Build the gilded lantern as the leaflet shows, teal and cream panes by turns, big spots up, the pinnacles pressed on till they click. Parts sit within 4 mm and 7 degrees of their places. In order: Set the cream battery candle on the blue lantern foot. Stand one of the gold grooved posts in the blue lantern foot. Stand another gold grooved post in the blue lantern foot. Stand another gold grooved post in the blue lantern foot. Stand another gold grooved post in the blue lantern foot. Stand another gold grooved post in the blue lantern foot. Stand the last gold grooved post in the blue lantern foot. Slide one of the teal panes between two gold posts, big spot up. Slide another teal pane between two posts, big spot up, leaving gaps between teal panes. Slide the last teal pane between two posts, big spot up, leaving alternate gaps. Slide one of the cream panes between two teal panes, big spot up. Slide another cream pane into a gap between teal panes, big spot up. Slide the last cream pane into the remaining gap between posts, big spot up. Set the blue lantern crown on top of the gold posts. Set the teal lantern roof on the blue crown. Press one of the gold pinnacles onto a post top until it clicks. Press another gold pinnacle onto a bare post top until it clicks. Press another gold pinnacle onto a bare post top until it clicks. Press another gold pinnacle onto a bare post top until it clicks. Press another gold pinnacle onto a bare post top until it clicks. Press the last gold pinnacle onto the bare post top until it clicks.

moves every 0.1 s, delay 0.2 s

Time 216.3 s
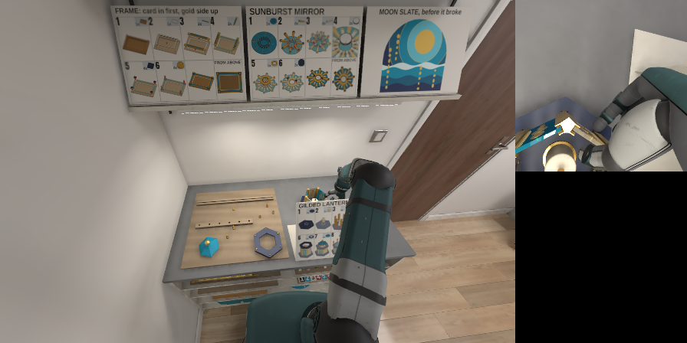C542 R599692407448580532571560464011t515528625i515565626m507543574e575579333

R500480500
R500485500
R500490500
hold
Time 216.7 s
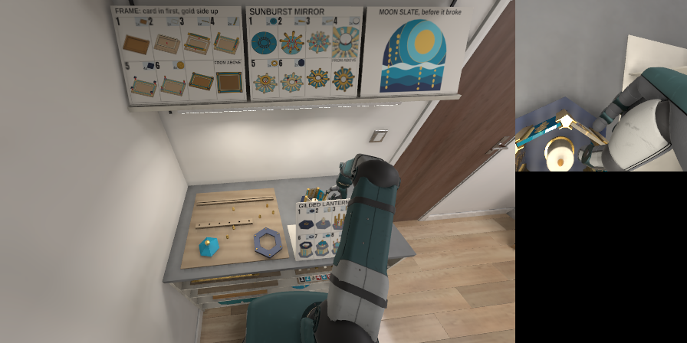C542 R599683407449580532571560464011t515528625i515565626m507543574e574574331

R500499500
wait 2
Rt500499500i500502500m500500501
Rt500491502i500512502m499501512
Rt500476502i503526502m498513534
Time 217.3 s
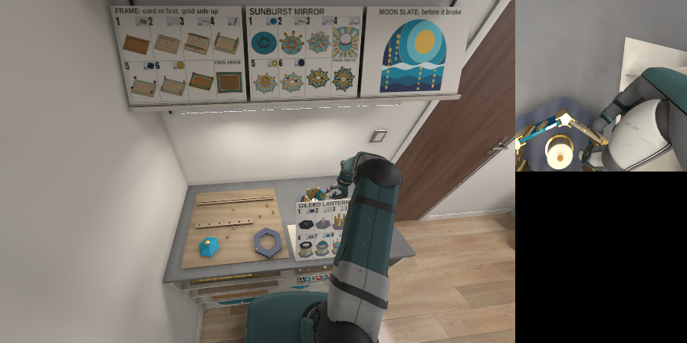C542 R599682407448580532571560464011t515528625i515565626m507543574e573574331

Rt500466499i507534499m498541547
Rt500468497i506528497m499554539
Ri506517497m502549519
Rm502529503
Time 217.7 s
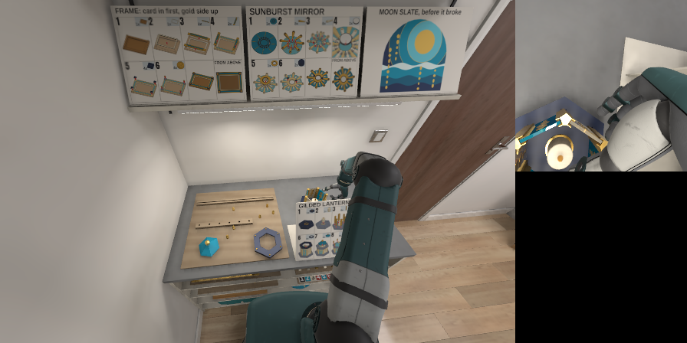C542 R599682407448580532571560464075t515498625i520599626m504576622e573574331

Rm502514499
hold
hold
R495496498501497500500t500514501i501490500m500488500
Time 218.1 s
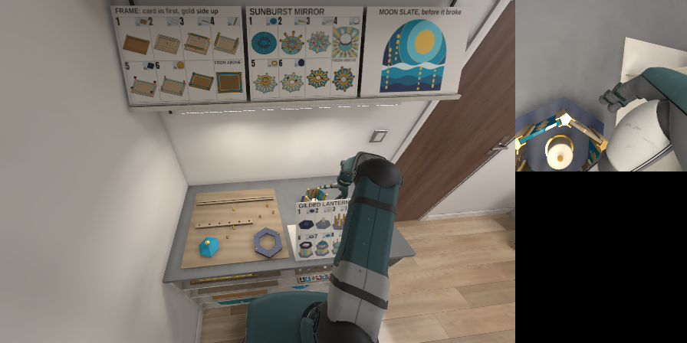C542 R599682407448580532571560464096t515488623i523604625m507606625e573574331

R489491495502492499500t500516501i501488500m500488500
R478484492504484498500t500514501i500489500m500488500
R469478488505477496500t500511500i500490500m500488500
R460471484506470495500t500513500i500488500m500488500
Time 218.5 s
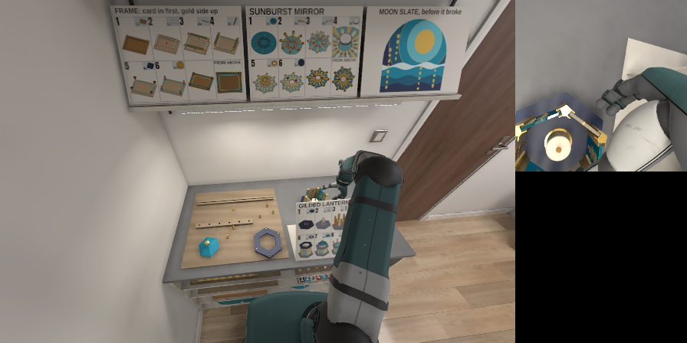C542 R594678405446580528576560475076t515503624i524592625m507595625e571568328

R453467482507465493500t500512500i500488500m500488500
R449466480507462492500t500510500i500489500m500488500
R448466480507460491500t500502500i500499500m500498500
R447467481507460490500t500501500i500496500m500496500
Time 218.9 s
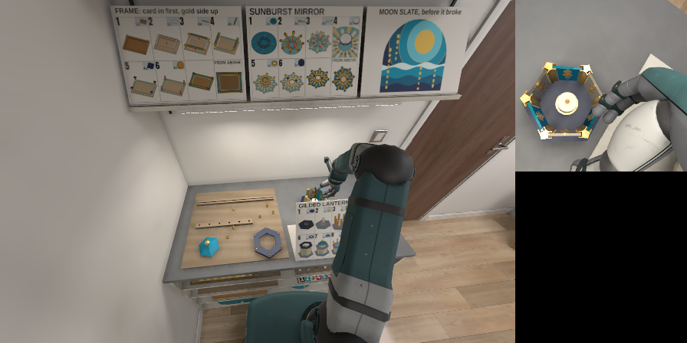C542 R576666397445583509583552520049t515516625i524579626m507581625e560553317

R447470481507460490500i500498500
R447479481507461489500t500504499i500496499m500496499
R447490482507461489500t500502500i500499500m500499500
R449506483507463489500t500505499i500497499m500497499
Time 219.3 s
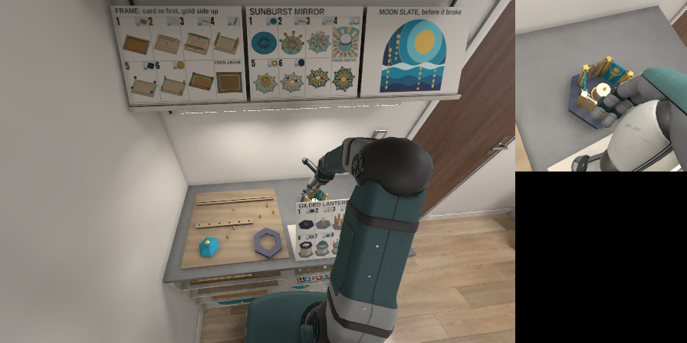C542 R555654388459591490563536569044t515517624i524575625m507577625e550542303

R451522483507464489500t500499500i500501500m500499500
R453536483508466489500t500499500
R454544483508467490500
R454548483508467489500
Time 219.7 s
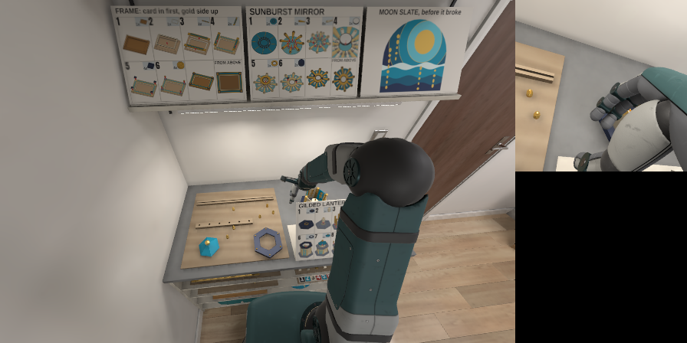C542 R537661381482597485523519595041t515519624i524575625m507575625e543540301

R454549482509467489500
R454550481510467489500
R456549481510468489500
R461544483509472491500
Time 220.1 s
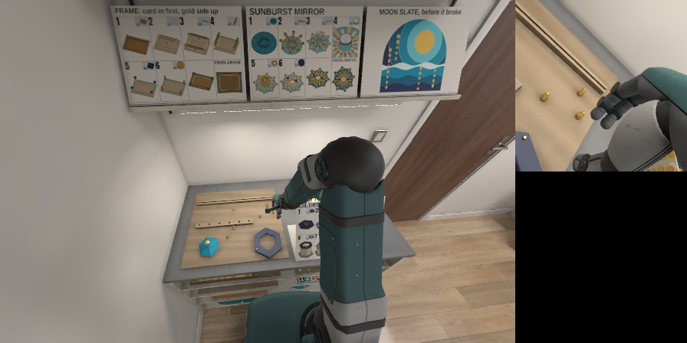C542 R520681374505600495477506597042t515518624i524576625m507575625e534548312

R467537485508477492500
R475526489506483495500
R484517493504489497500
R492508497
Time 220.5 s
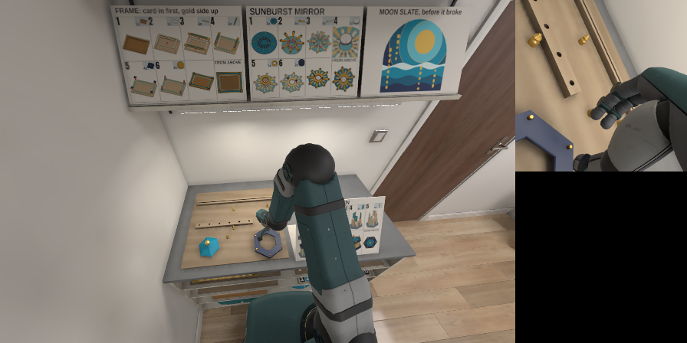C542 R507696368516598510446501584042t515518624i524576625m507575625e524558322

hold
hold
R499500499500500500500
R500501500
R500504500
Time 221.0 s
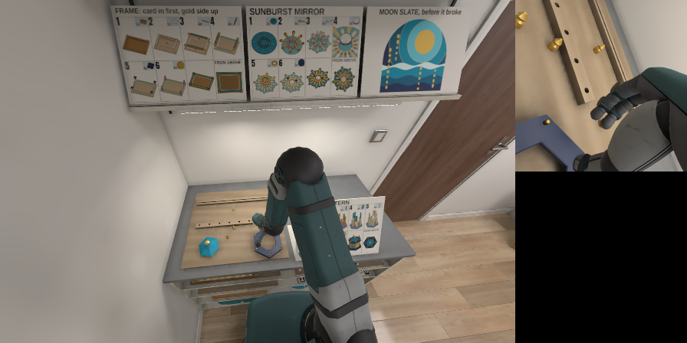C542 R505699368517598512442500582042t515518624i524576625m507575625e522560323

R500509500
R500516499
R500523499
R500525500
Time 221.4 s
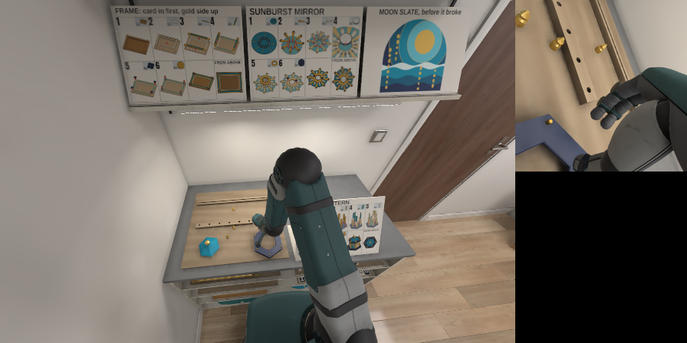C542 R505701368517598512442500582042t515518624i524576625m507575625e521563326

R500522500
R500515500
R500510500t500505500i500496500m500496500
R500505500
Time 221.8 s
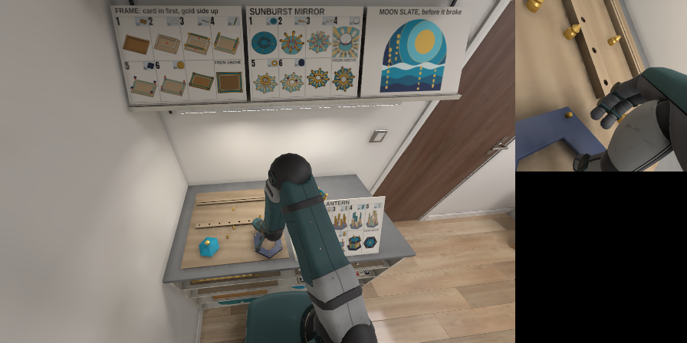C542 R505711368517598512442500582042t515518624i524576625m507575625e519571331

R500503500m500496500
Rt500504500i500496500m500496500
Rt500504500i500496500m500496500
Rm500496500
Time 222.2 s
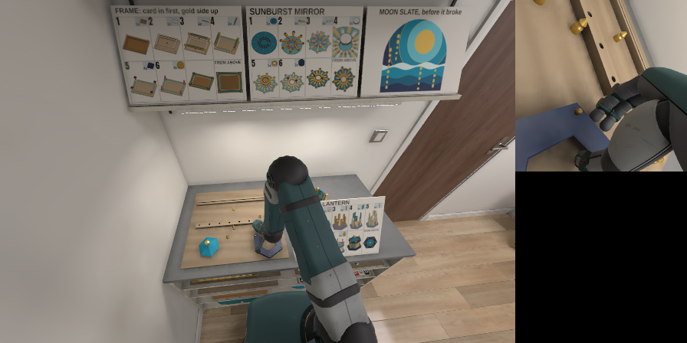C542 R505713368517598512442500582034t515523624i524572625m506571625e519573332

Rt500504500i500496500m500496500
Rt500499500i500496500m500501500
Rm500501500
Rt501511497i499497499m500495498
Rt502524493i499492498m499489497
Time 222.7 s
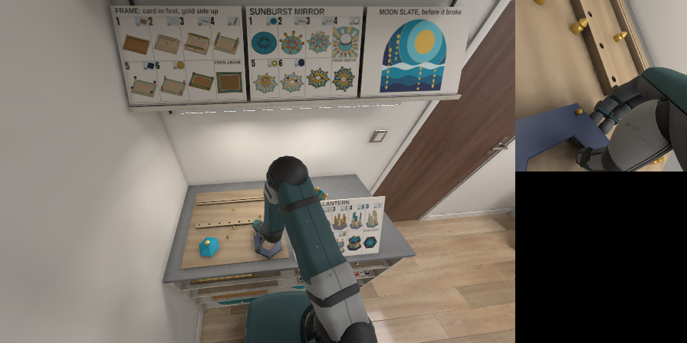C542 R505713368517598512442500582029t515524625i524566625m507568625e519573332

Rt503533488i498488496m499485494
Rt503530489i498487496
Ri498485495m500485494
hold
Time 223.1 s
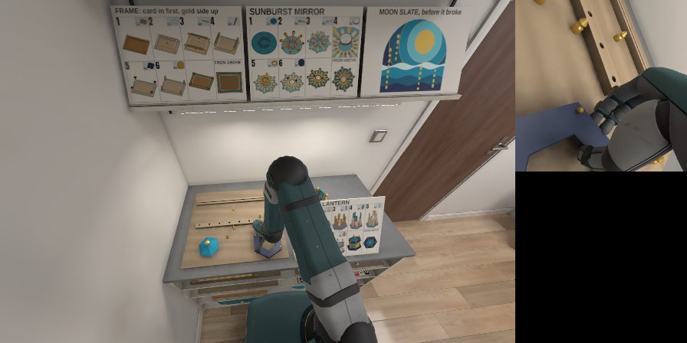C542 R505713368517598512442500582024t516528624i523567625m506566625e519573332

hold
R498501497502494497500t502527490i499487496m499487495
R496501495505489494500t502525491i499488496
R494501493507485492500t501524492i499488497m499488496
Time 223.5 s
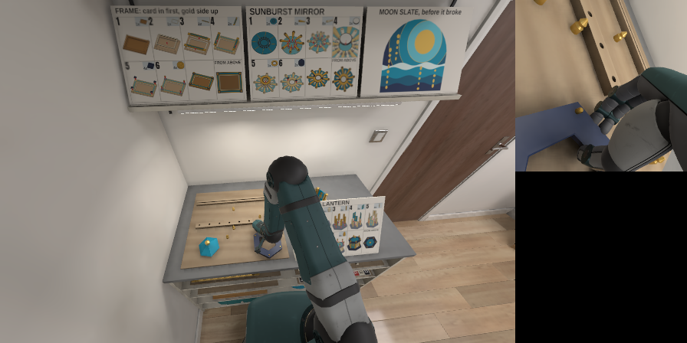C542 R505713368518597514440500580024t516528624i524567625m507566625e518573332

R493502492508484491500t501523492i498489497
R494502492508485492500m499489496
R496501493507488494500t501522493
R497498496505493496500t501521493i499489497
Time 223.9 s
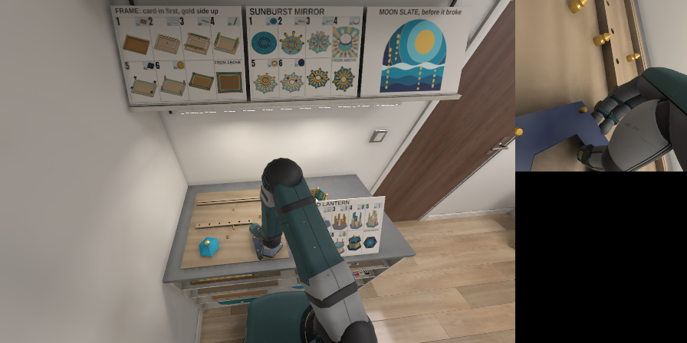C542 R503713365525593529424500565024t516528624i523567625m507567625e515575332

R500494499501499499500
R504488505494510505500
R507482510489519510500
R507481509491515508500
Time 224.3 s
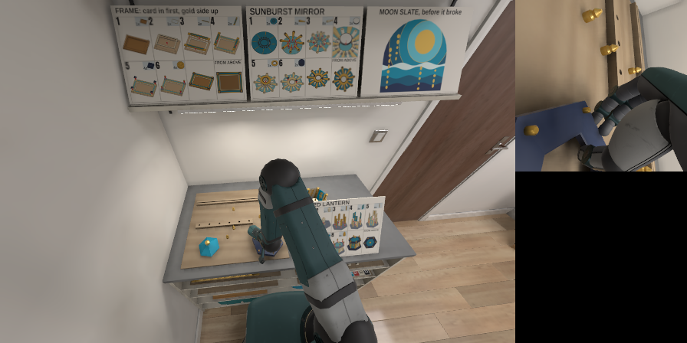C542 R503711365525592530424499565023t515528624i524567625m506565624e515572331

R505480505496507503500
R506470504
R508456506500502500500
R511444508500503500500
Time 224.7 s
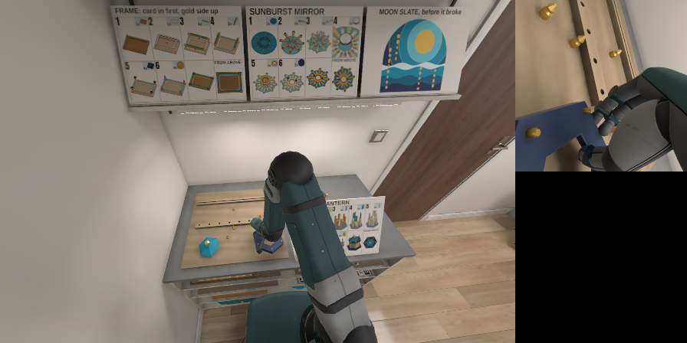C542 R505701367522596519434500575023t515528624i524567625m506565624e521562325

R512437509500503500500
R513435509500503500500
R513434509500504500500
R514435510500504500500
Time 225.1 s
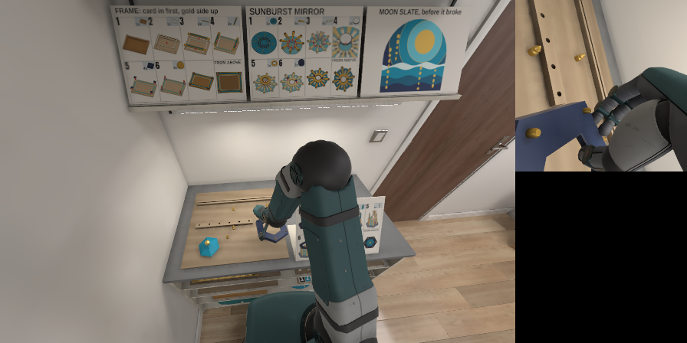C542 R509676371522596519437500578023t515528624i524567625m506565624e530545306

R516438512500504500500
R522447517500506499500
R530459523499508499500
R540474531499511500500
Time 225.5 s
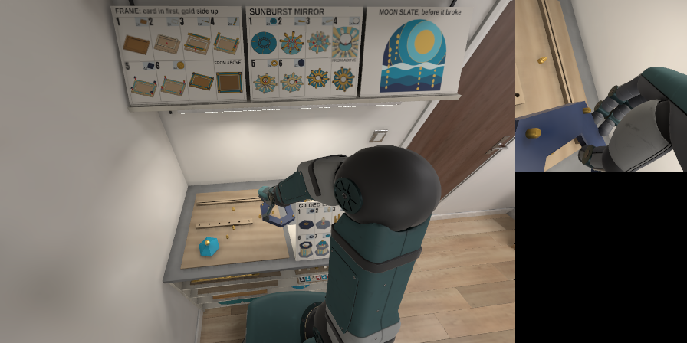C542 R516650376523596517443499582023t515528624i524567625m506565624e538535286

R548486537500513500500
R553494541500513500500
R556497542500512499500
R557501542501512499500
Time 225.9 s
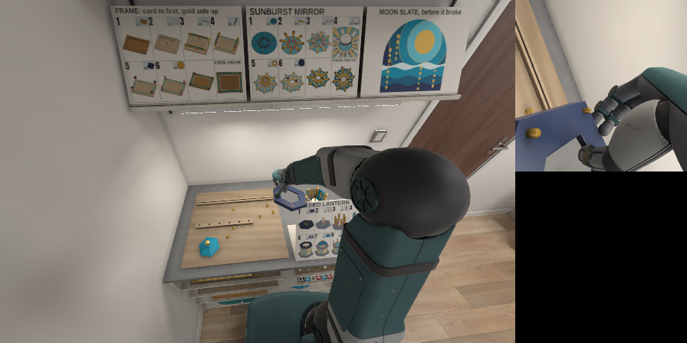C542 R534642390526596512458500591023t515528624i524567625m506565624e541536290

R556506541501511500500
R552516538501510500500
R548526535501508499500
R543538531501507499500t503520494m500492497
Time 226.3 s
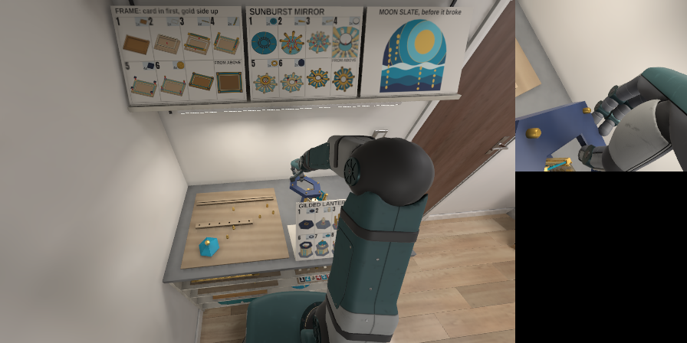C542 R555645406527596508473500596023t515528624i524567625m506565624e547542304

R538547528500506500500
R535554526500506500500
R534556525501505499500
R530551521501504499500
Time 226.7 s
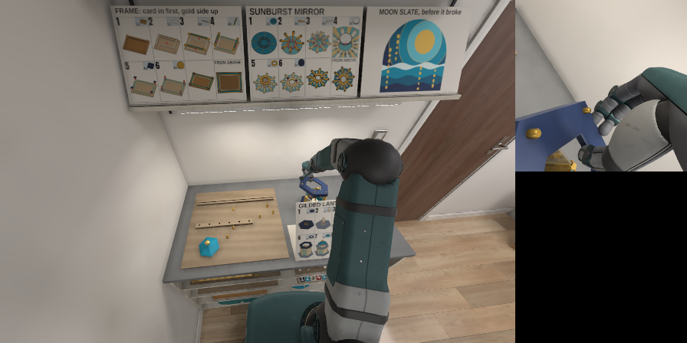C542 R574666419528596504483501599023t515528624i524567625m507565625e554555321

R525543518501503499500
R517532513501502500500
R510521508t503519494
R505510503501501500500
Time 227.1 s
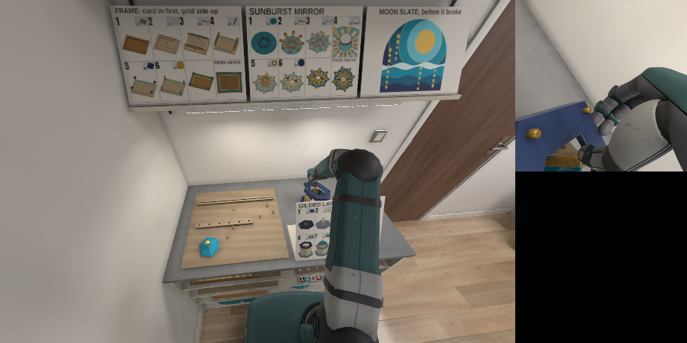C542 R582680426528596503487500599023t515528624i524567625m507565625e560569332

hold
hold
hold
R499499499503498498500t503520494
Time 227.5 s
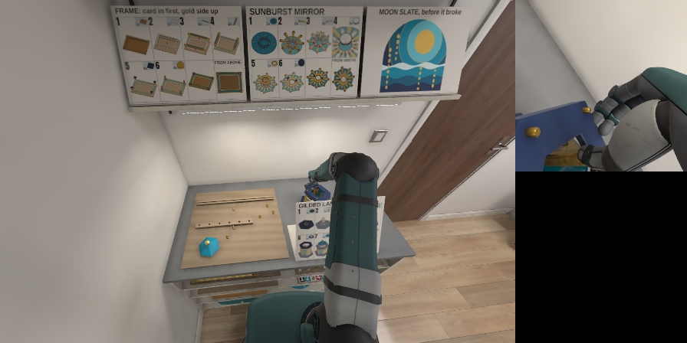C542 R584683427528596504488500599023t515528624i524567625m507565625e560571334

R498497499507497496500
R497496498509497495500
R497497498509498496500
R498499498506499498500
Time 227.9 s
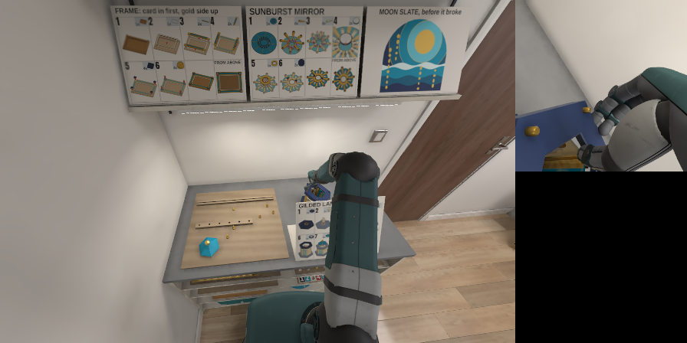C542 R583682427533594513485492598023t516528624i524567625m507565625e560570333

hold
hold
R501502500499499499500
R501505500
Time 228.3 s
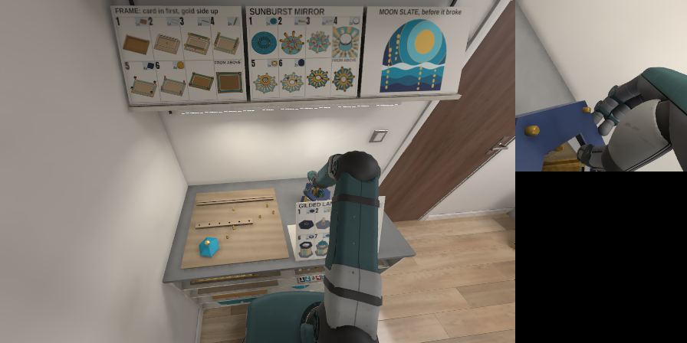C542 R583681426534592518484487598023t516528624i524567625m507565625e559569332

R500507500
R500508500
R500507500
R500506500
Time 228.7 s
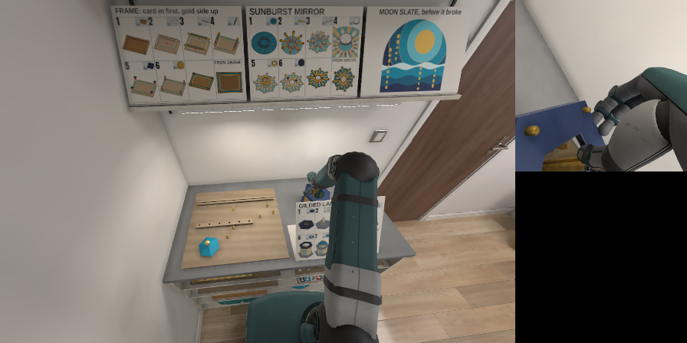C542 R583684426535592518483488598023t516528624i524567625m507565625e560571333

R500506500
R500506500
R500505499
R500503499t501519494m499492497
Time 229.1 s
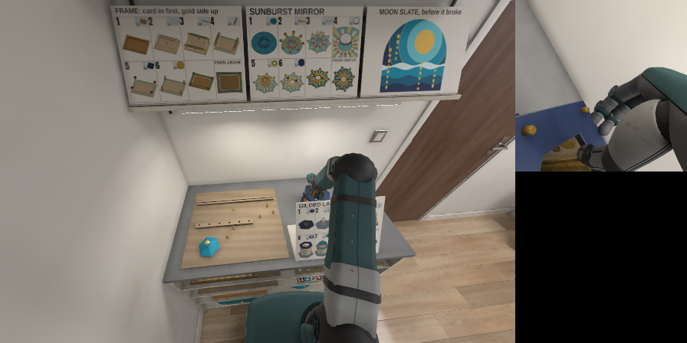C542 R583687426535592518483488598023t516528624i524567625m507565624e560573335

R500502500
hold
hold
hold
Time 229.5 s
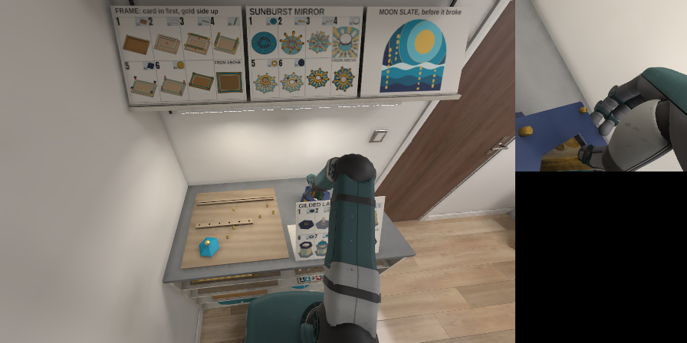C542 R583688426535592518483488598023t515528624i524567625m506565624e560573335

Rt501510498i499494499m500496499
Rt501500500i500499500m500499500
Rt500498500i500502500m500502500
Rt500496500i500504500m500505500
Rt500491500i500508500m500510501
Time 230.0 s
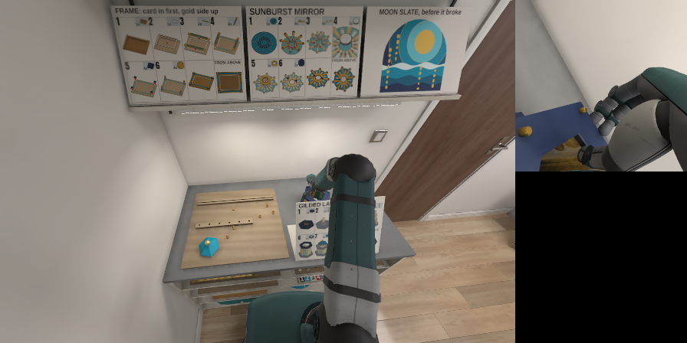C542 R583688426535592518483488598025t515527624i524569626m506565625e560573335

Rt500491500i500508500
Rt500494500i500504500
hold
Ri500499500
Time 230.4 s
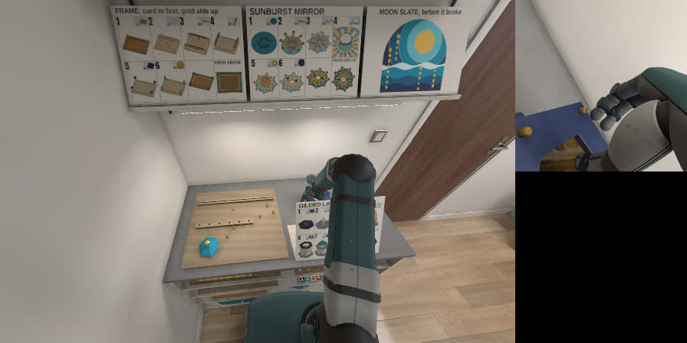C542 R583688426535592518483488598042t515518624i524577626m506574625e560573335

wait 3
R500497500
R499493499
R494486497
R487481493500499501500t500504500i500496500m500497500
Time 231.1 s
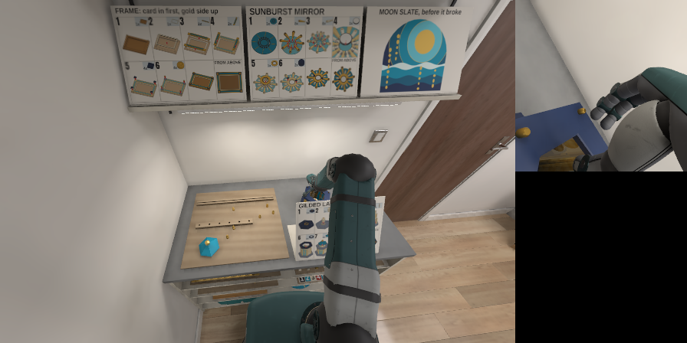C542 R583687426535592518483488598043t515518624i524576626m506575626e560572334

R476479487499499503500t501508499i500496499m500496499
R466480481499499505500t500503500i500497500m500497500
R455483476499498506500t501509499i500495499m500495499
R448487472499498507500t500498500i500501500m501500500
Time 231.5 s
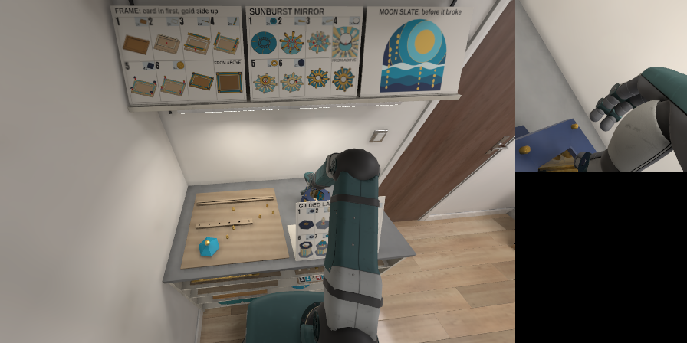C542 R573678421531593518482488598034t515523624i524572625m506572625e555564329

R444491470499497508500t500498500i500501500m500501500
R443495470498497508500i500502501
R442499470498496508500
R441502470497496507500
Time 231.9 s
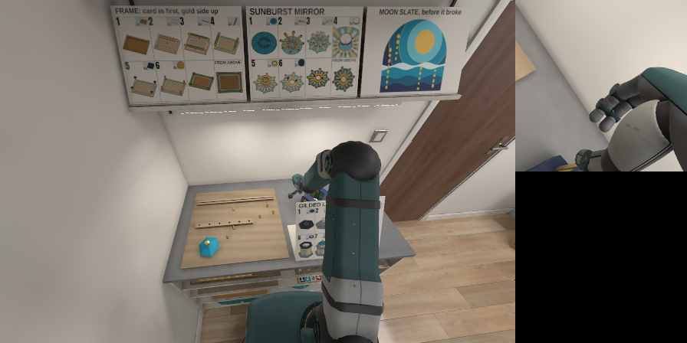C542 R551674409521596518479487597035t515522624i524572625m506571625e547555322

R441504470497495507500
R441505470497495507500
R441507470497495507500
R441508470496494507500
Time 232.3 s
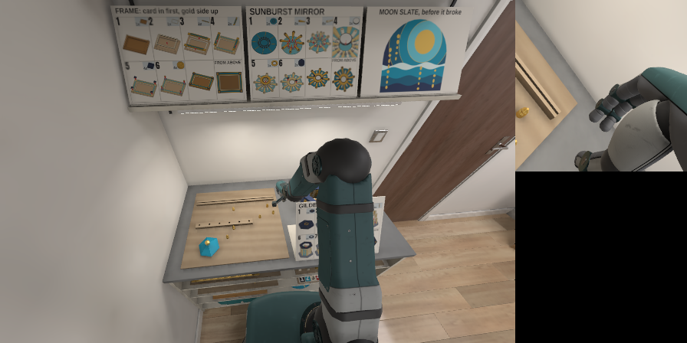C542 R527676397510598515474488596036t515522624i524572626m506572625e537551317

R441508471496494507500
R441509470496494507500
R441509469496493506500
R441509470495493506500
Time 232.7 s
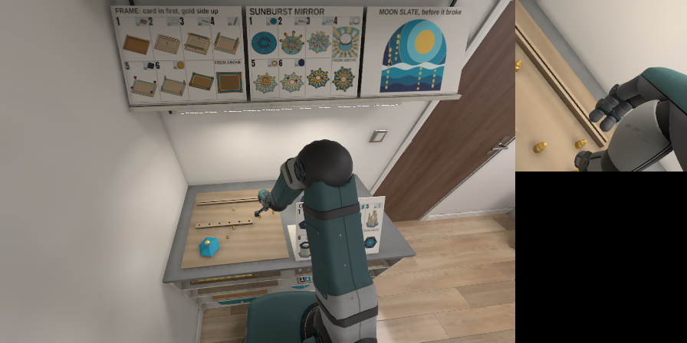C542 R502679384499599511467490594036t515522624i524572626m506572625e527551315

R440509470495493506500
R440509470495493506500
R440509469495493505500
R440509469494493505500
